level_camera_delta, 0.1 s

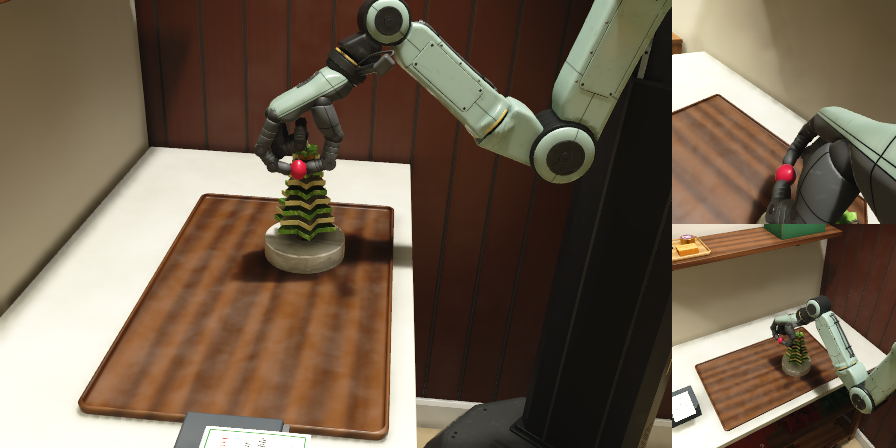R -42 427 948, 0 98 -18, -100 -1 -8, 10, tips 22 35 129, 24 75 130, 8 54 76, -14 52 68. Base. Camera 624, 2 47 88, 100 -4 0

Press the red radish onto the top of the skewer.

R503467539500500499490t500502499i501495498m500499501r500500500 B500500500
